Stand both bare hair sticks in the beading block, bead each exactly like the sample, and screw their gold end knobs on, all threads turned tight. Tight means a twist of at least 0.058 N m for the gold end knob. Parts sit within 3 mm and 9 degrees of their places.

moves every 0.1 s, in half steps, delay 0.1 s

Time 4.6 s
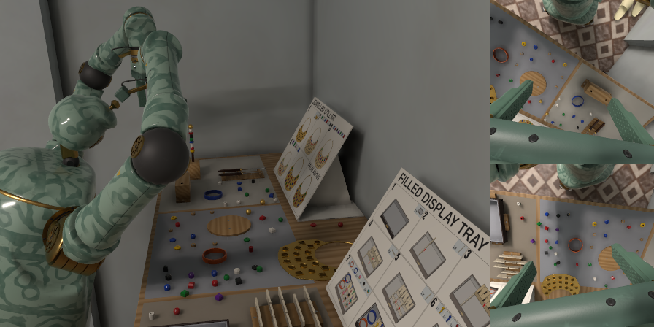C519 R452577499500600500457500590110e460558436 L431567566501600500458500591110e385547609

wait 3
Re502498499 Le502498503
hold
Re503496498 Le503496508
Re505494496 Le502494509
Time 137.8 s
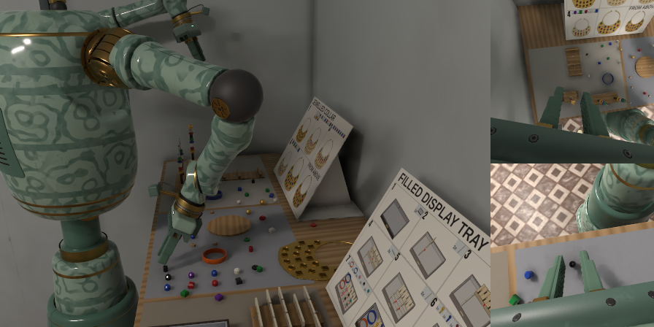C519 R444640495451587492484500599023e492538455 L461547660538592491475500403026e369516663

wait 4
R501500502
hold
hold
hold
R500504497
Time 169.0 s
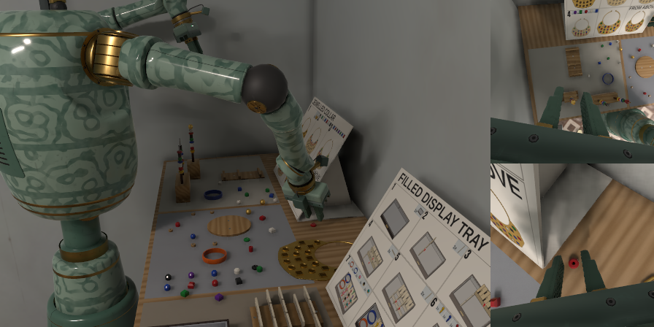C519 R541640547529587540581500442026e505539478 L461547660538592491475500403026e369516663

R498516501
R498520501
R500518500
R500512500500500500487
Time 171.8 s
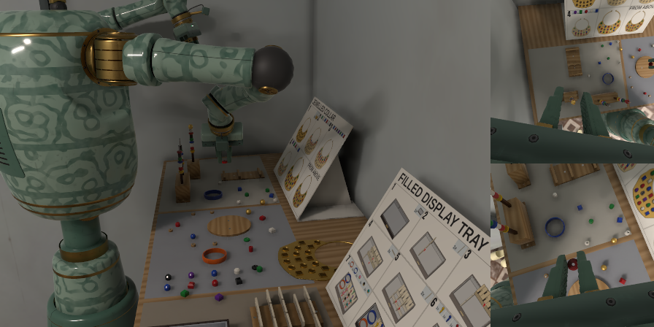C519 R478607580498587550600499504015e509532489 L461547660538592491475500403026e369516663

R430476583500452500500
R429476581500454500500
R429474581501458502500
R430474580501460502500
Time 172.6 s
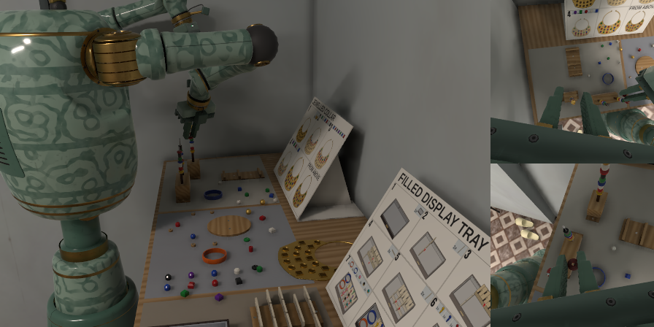C519 R449598614471587540580500560015e504524533 L461547660538592491475500403026e369516663

R474500528
R488508514500498500500
hold
hold
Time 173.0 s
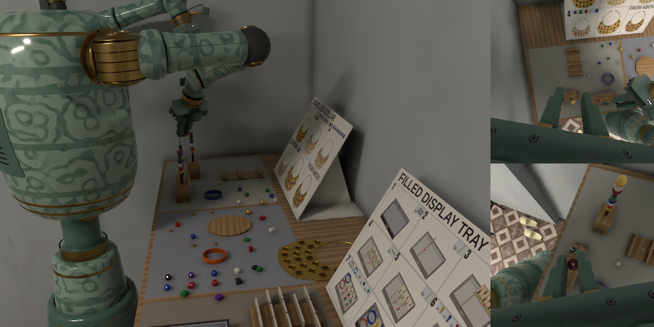C519 R444598619468587538577500564015e501525541 L461547660538592491475500403026e369516663

hold
hold
R494500505
R489502511
R482504519
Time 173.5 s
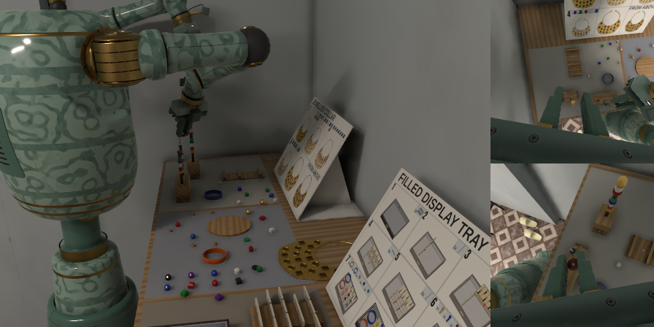C519 R444598620468587538577500564015e500526542 L461547660538592491475500403026e369516663

R480504520
R484504515
R492506506
R498508501
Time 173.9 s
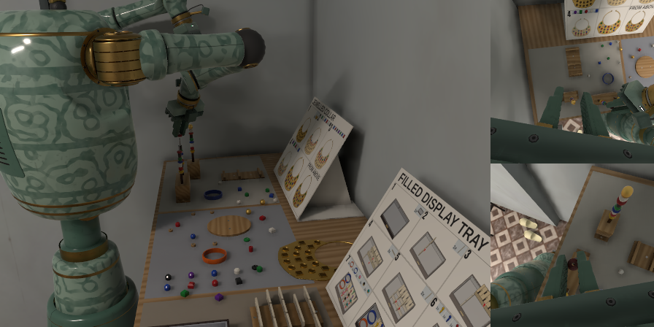C519 R440599624468587538577500564015e498527546 L461547660538592491475500403026e369516663

R500512500
R500520500
R499528498
R499528498
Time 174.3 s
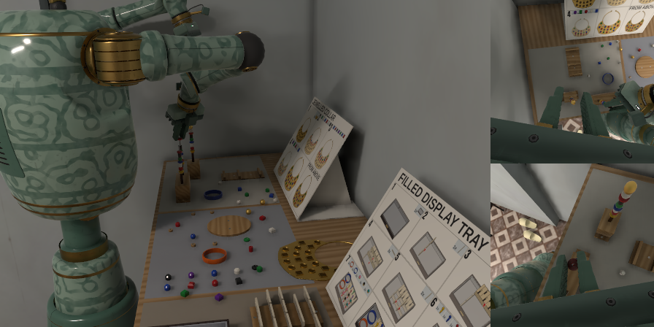C519 R440603624468587538577500564015e497529547 L461547660538592491475500403026e369516663

R499520498502500499510
R499510498
R499504498500500500500
hold
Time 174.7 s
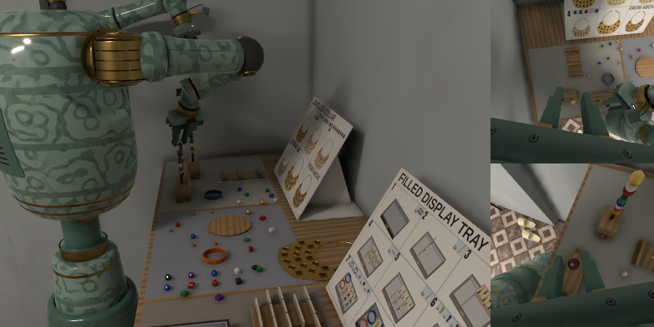C519 R440607624469587539577500564025e497532547 L461547660538592491475500403026e369516663

hold
hold
R505494493
R513490485500500500497
R526486475500502500500
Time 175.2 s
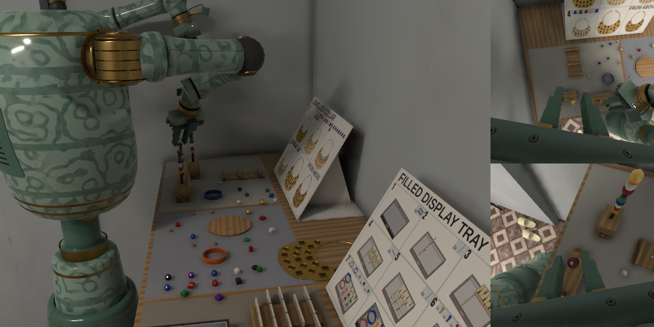C519 R441606622468587539577500564022e498531546 L461547660538592491475500403026e369516663

R538486465500506500500
R555492454501514502500
R570500443501526502500e535490427
R579510436500538500500
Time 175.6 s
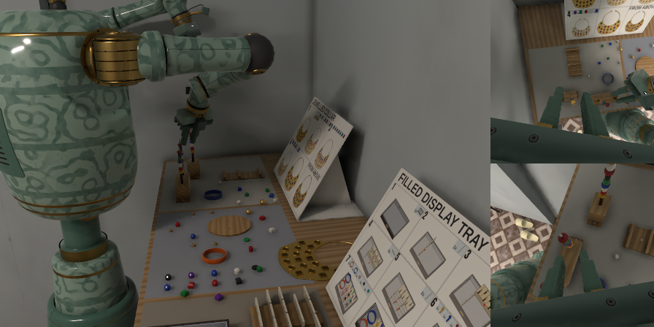C519 R451604615471586542582500558022e502529538 L461547660538592490475500403026e369516663

R584516432497546500500
R585522431498550501500
R587526432500552500500
R592530439499552498500
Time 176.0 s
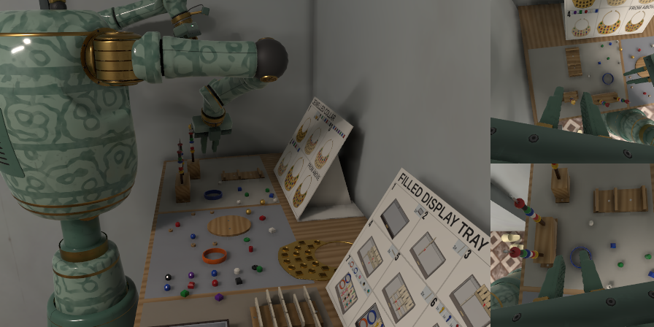C519 R469608601486586549596500527022e509531518 L461547660538592490475500403026e369516663

R595534446499548498500e503518429
R596542458499540498500
R597548468499530498500
R595552482500516500500
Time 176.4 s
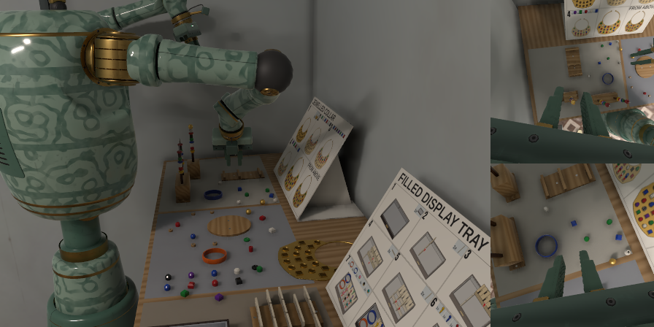C519 R489616590502586550600500495022e510536502 L461547660538592491475500403026e369516663

R595556494500506500500
R591560503
R585560507
R566560507e497516538
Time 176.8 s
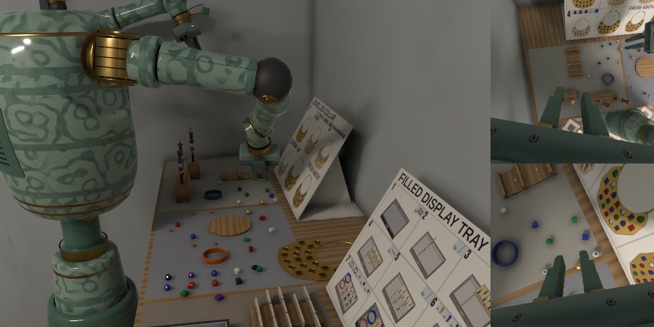C519 R510630590504587550600501490022e509540502 L461547660538592491475501403026e369516663

R546554504e496518536
R524540502e496520524
R507528499
R500512500
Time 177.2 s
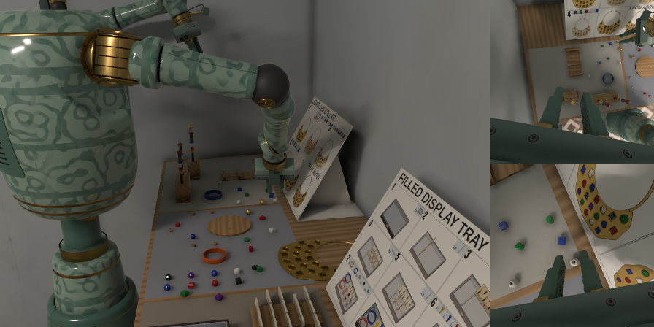C519 R517638590504586550600500491022e508543507 L461547660538592491475500403026e369516663

hold
R498500501
hold
hold
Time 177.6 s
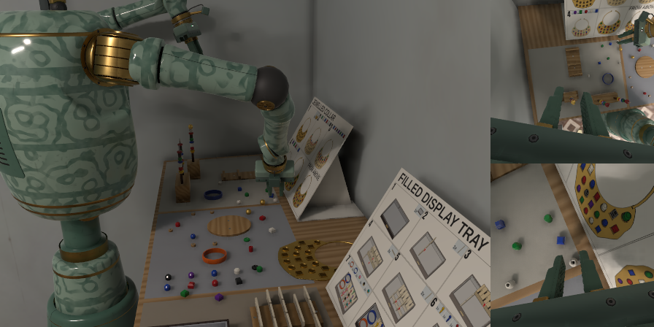C519 R517640590505586550600500491022e508544508 L461547660538592491475500403026e369516663

R498504501
R498508501
R498516501
R498520501
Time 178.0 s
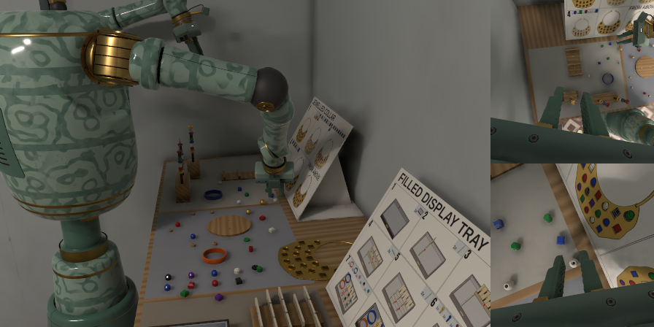C519 R517641591505586550600500491022e508545508 L461547660538592491475500403026e369516663

R499518498
R499512498
hold
R500500500
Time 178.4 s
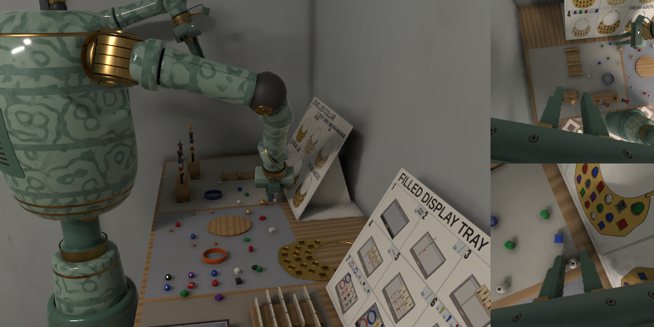C519 R516644591505586550600500491022e507548509 L461547660538592491475500403026e369516663

R500498500499500498488
hold
hold
hold
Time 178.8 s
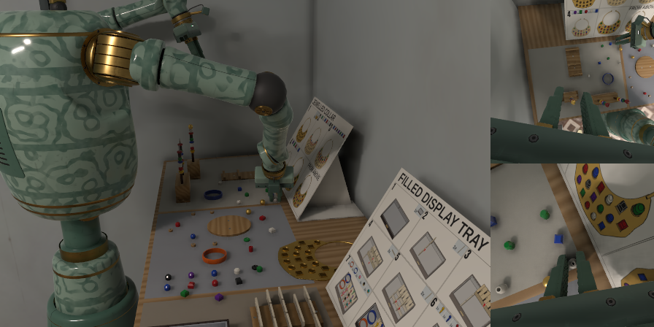C519 R517644591505587550600499491013e507548510 L461547660538592491475500403026e369516663

R499498498500500500497
R499490498
R497478500
R489460499
R475446497
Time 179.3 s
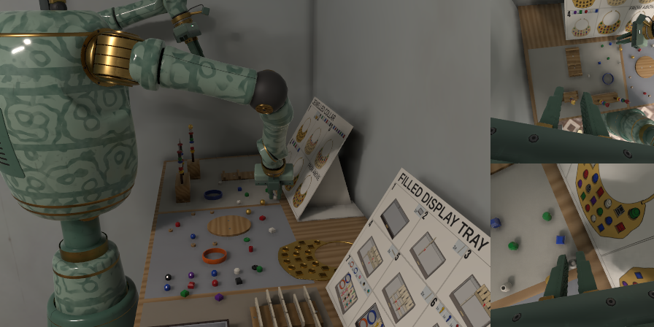C519 R516641591505587550600499491013e507547509 L461547660538592491475500403026e369516663

R448436495
R424434494
R411436493501500502500e504476476
R406440497
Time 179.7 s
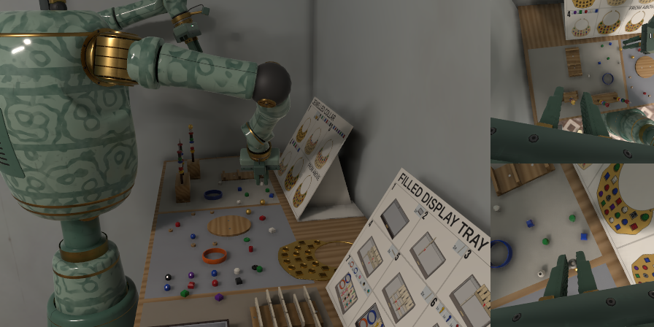C519 R504628589506587550600499490013e509542502 L461547660538592490475500403026e369516663

R404442507498496501500
R402444518498494501500
R404448530500490500500
R406450538500486500500e500486561
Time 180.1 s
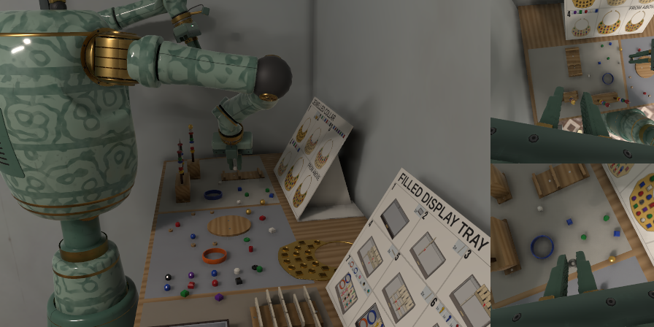C519 R484616592504587550600500493013e509538503 L461547660538592491475500403026e369516663

R409452549501484502500e495482578
R411454555500484503500
R412456559498484501500
R413458561500484500500
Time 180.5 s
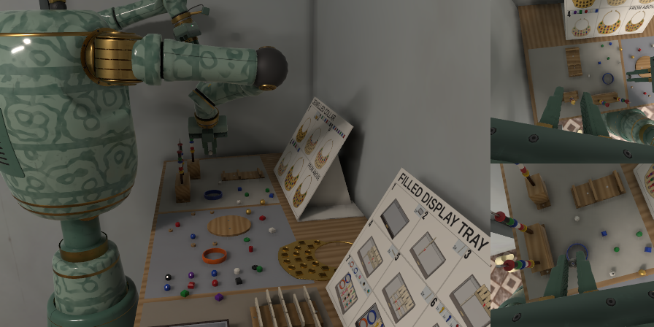C519 R463606604497587550600500506013e508535522 L461547660538592491475500403026e369516663

R418460561500484500500
R423464558501486502500e467480584
R433472547501490502500e469484570
R447480536502494499500
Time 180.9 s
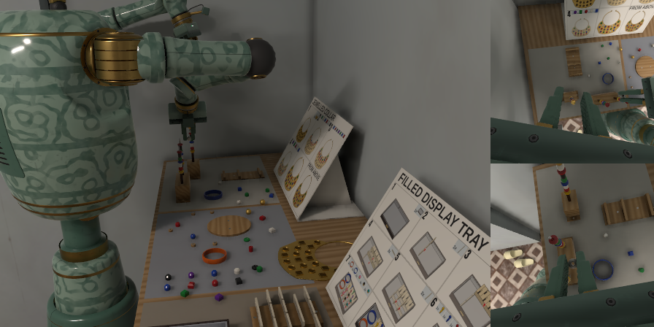C519 R448599615493587549599500515013e503532536 L461547660538592491475500403026e369516663

R467492523
R483502511
R494506502
hold
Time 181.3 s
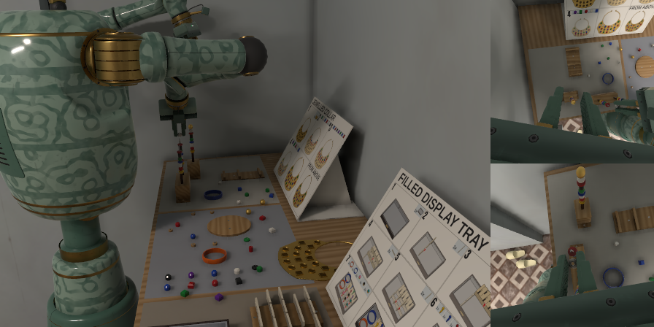C519 R442598619492587549599500516013e499531544 L461547660538592491475500403026e369516663

hold
hold
R497498510
R495500519
R494502522
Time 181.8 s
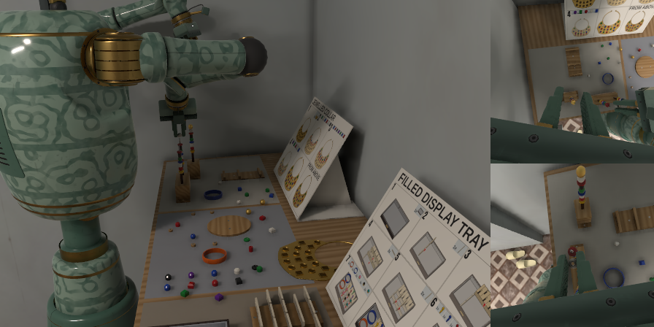C519 R442598620492587549599500516013e498532545 L461547660538592491475500403026e369516663

R496502521
R497504512
R498508504
R500514500
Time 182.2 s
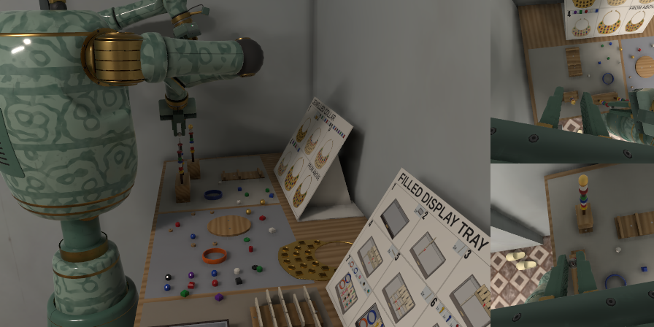C519 R441599624492587549599500516013e496532548 L461547660538592491475500403026e369516663

R500518497
R499520498
R499520498500500500510
R499514498
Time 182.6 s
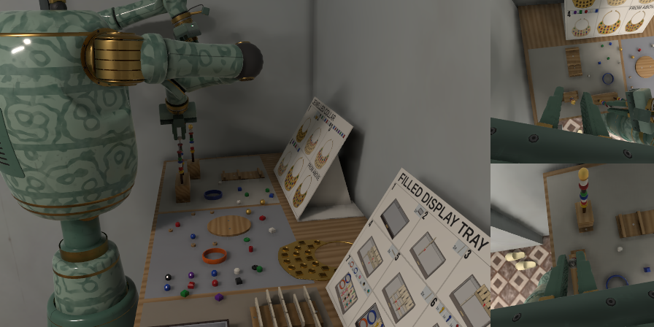C519 R441603624492587549599500516013e496535548 L461547660538592491475500403026e369516663

hold
hold
hold
hold
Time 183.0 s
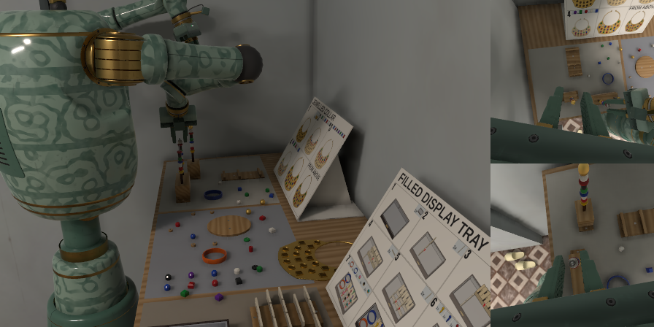C519 R441604624492587549599500516023e496536548 L461547660538592491475500403026e369516663

hold
R503494490
R505490481
R516488465501498502500
R531490453500496500500
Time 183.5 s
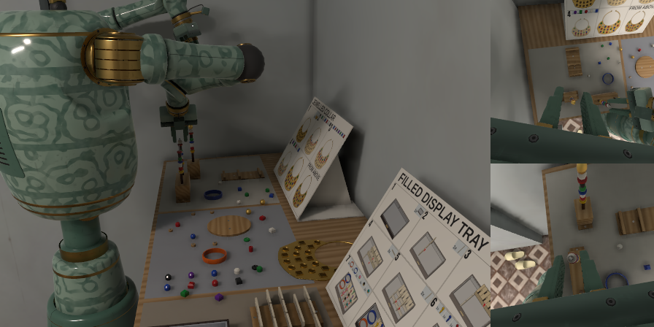C519 R443603620492587549599500517023e498535544 L461547660538592490475500403026e369516663

R557494446500494500500
R577500442500492500500e542480414
R587514442498488501500
R587528445498486501500
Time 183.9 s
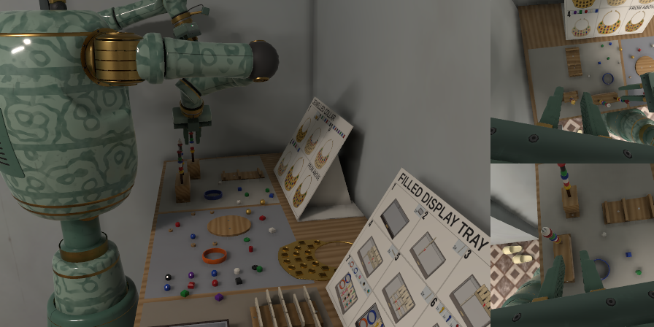C519 R458603608489587549597500523023e506532527 L461547660538592491475500403026e369516663

R583546448500486500500
R576560451500486500500
R570572456500486500500
R564578458500486500500e501516466
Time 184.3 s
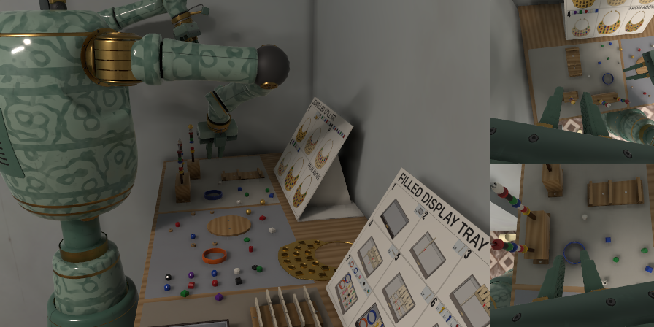C519 R472613599484586548595500532023e509534515 L461547660538592491475500403026e369516663

R560582460499488498500
R556582464499490498500
R543576471500492500500
R531564478500494500500
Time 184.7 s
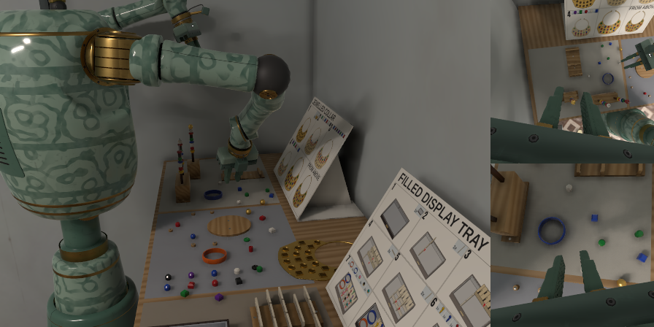C519 R485630591480587546592500539023e509539509 L461547660538592491475500403026e369516663

R517546489
R506530495
R502514499
hold
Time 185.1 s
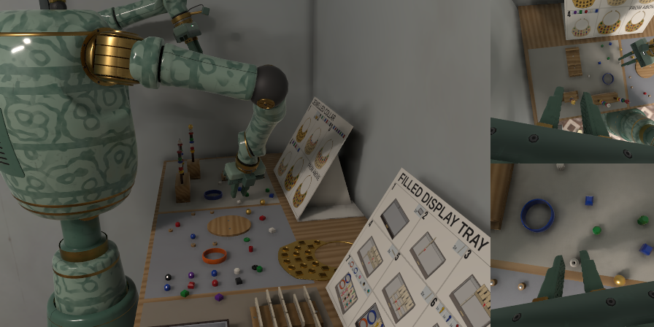C519 R488639589479587545591501541023e508544510 L461547660538592491475500403026e369516663

hold
hold
R497504500
R497510500
R497516500
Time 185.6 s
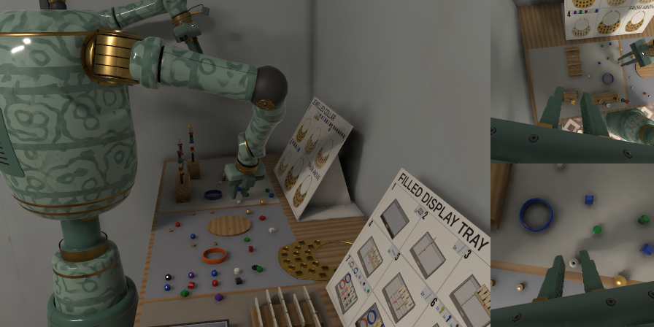C519 R488640589479587545591500541023e508545510 L461547660538592491475500403026e369516663

R498520501
R500516500
R502512499
hold
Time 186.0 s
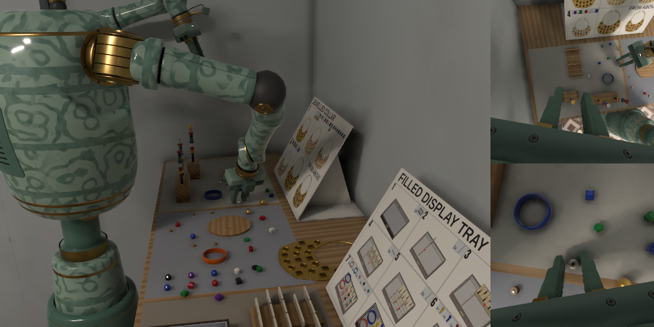C519 R488644590479587545591500541023e507548511 L461547660538592491475500403026e369516663

hold
hold
R499498498500498500487
hold
R500500500
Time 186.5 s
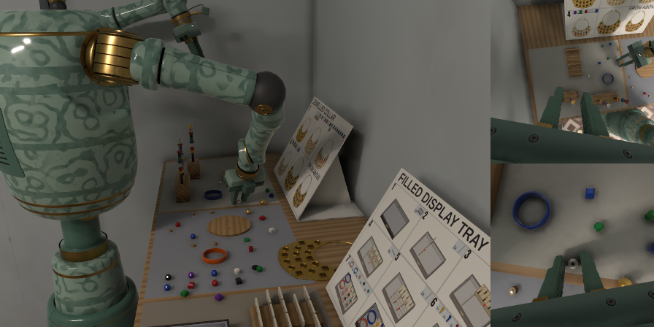C519 R488644590479587545591500542019e507548511 L461547660538592491475500403026e369516663

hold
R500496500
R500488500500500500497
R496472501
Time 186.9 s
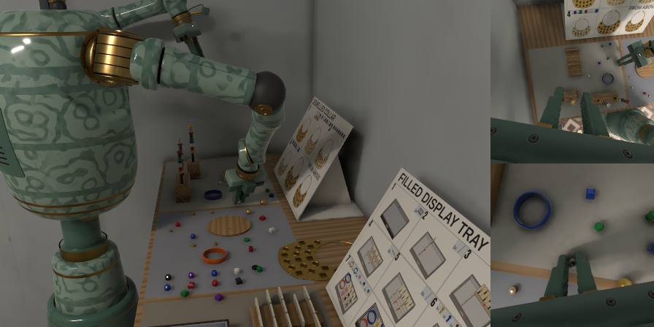C519 R488644590479587545591500542013e507548511 L461547660538592491475500403026e369516663

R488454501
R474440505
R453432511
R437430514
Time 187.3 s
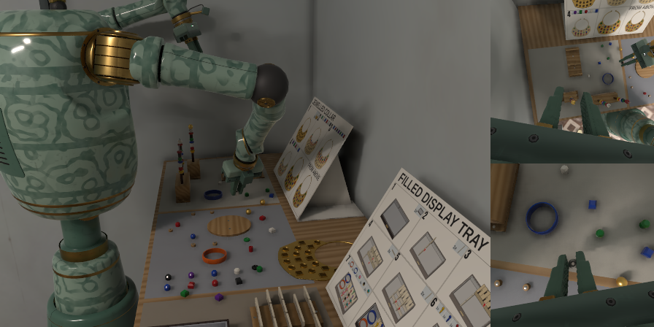C519 R485636590479587545591500542013e508542509 L461547660538592491475500403026e369516663

R428428515e505474509
R427428517e504474515
R425428518500500500500e502478522
R425428515e499478528
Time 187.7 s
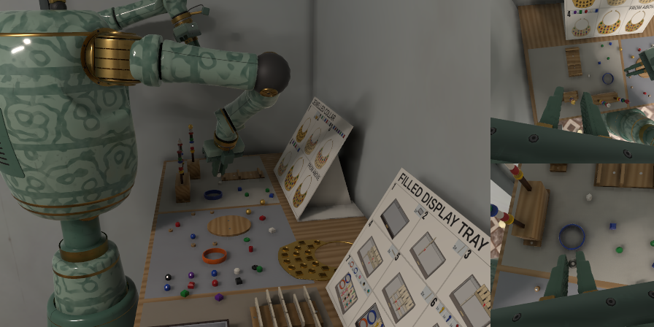C519 R471621593479587545591500542013e509537511 L461547660538592491475500403026e369516663

R425428515e499476534
R428432515e495476542
R433436515e495474542
R443446512e492478539
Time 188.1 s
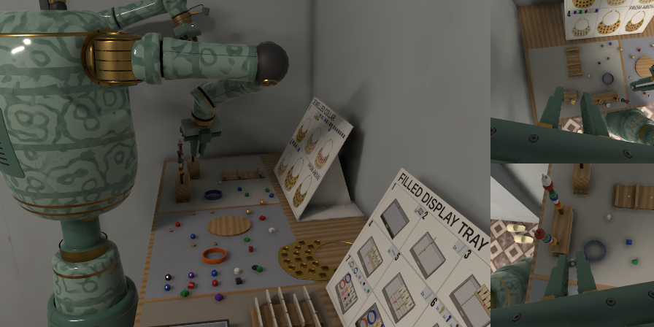C519 R456606597479587545591500542013e509532518 L461547660538592491475500403026e369516663

R455460510e493484533
R469476506e494494522
R482496504e497504512
R493504501501500502500e496502508
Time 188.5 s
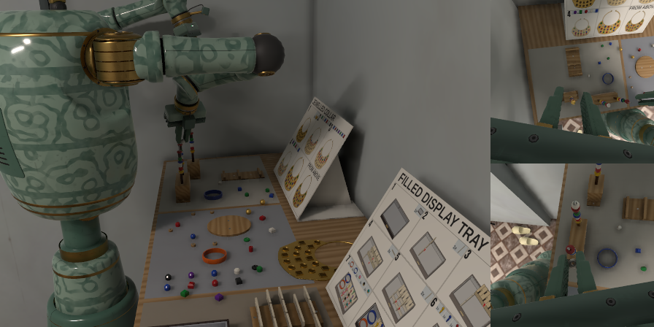C519 R446597599479587545591500542013e507529525 L461547660538592491475500403026e369516663

R497506500e498500504
Re498502501
hold
hold
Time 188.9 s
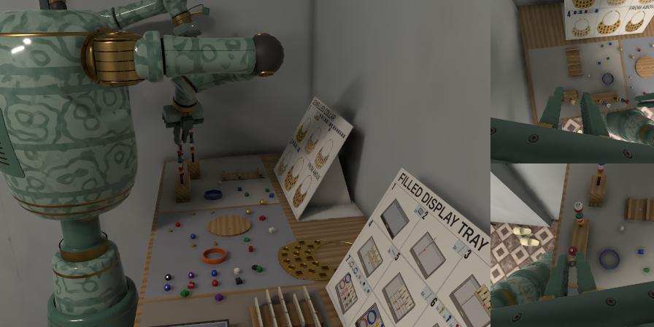C519 R445598599479587545591500542013e507529526 L461547660538592491475500403026e369516663

R496498508
R491500517
R489502521
R489504519
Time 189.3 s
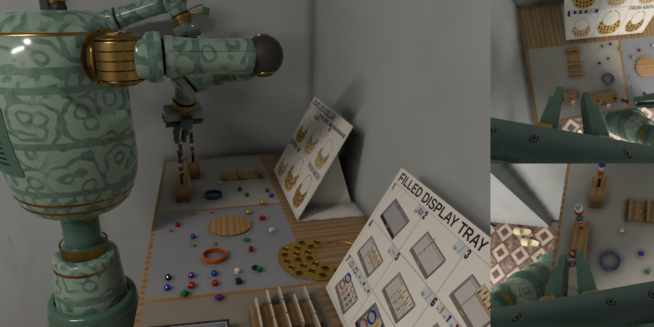C519 R445598601479587545591500542013e506529528 L461547660538592491475500403026e369516663

R494506512
R497510502
R500514500
R500518500
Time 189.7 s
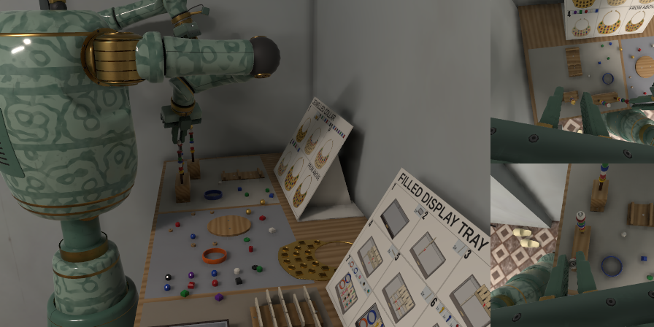C519 R443600604479587545591500542013e505532531 L461547660538592491475500403026e369516663

R500520500
R499520498500500500510
R499514498
hold
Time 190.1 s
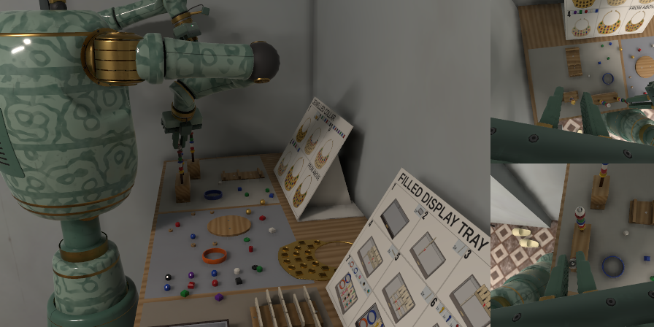C519 R443604604479587545591500542017e505534531 L461547660538592491475500403026e369516663

hold
hold
hold
hold
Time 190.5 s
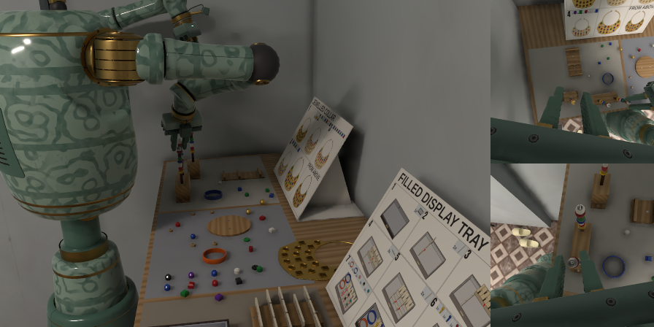C519 R443605604479587545591500542023e505535531 L461547660538592491475500403026e369516663

R503496490
R508494481500500500503
R522496470499504498500
R536504462496510498500
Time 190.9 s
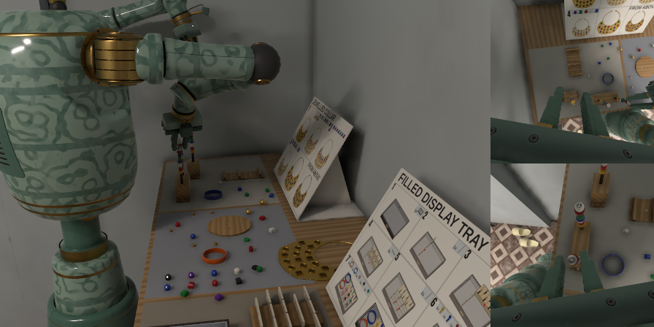C519 R444604601479587545591500542026e506534527 L461547660538592491475500403026e369516663

R555522454489524496500e512496457
R570540450482538494500e509502463
R582548449478552494500e506508465
R587554445472560497500
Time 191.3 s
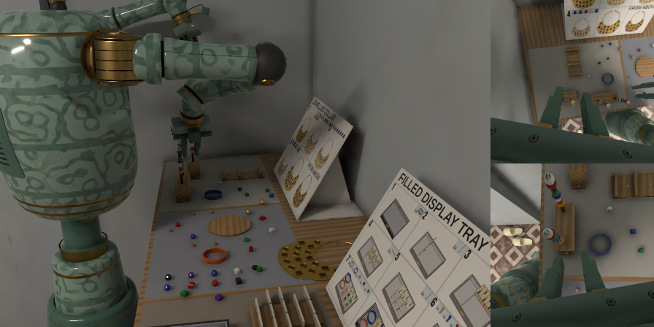C519 R455608593488590542596500526026e508534520 L461547660538592491475500403026e369516663

R588554447469562499500
R585556449468564502500
R586556451470564503500
R585556449472562507500
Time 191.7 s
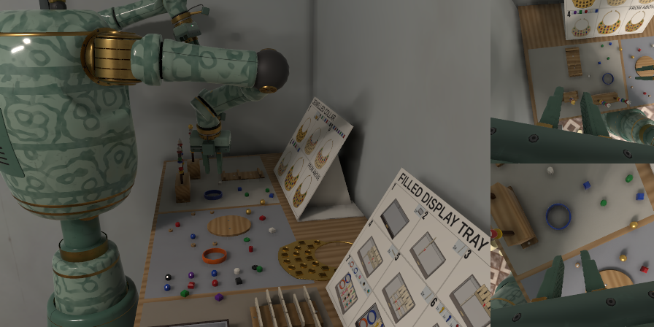C519 R475621581504598521597501476026e509538512 L461547660538592491475500403026e369516663

R581556452476558508500
R574556455479550509500
R560554463483538508500
R543548474489526506500e496520498
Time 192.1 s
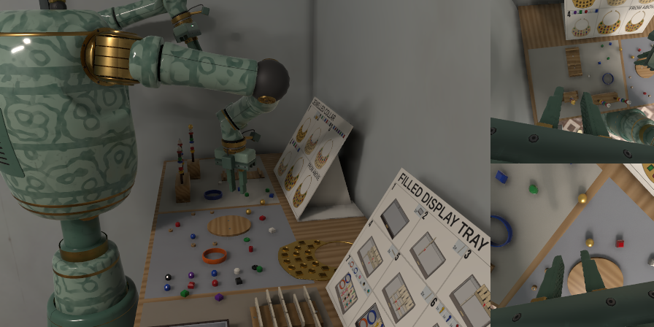C519 R490632572503600505582500443026e508542509 L461547660538592491475500403026e369516663

R522536486495514504500e497514502
R506524495
R500512500
hold
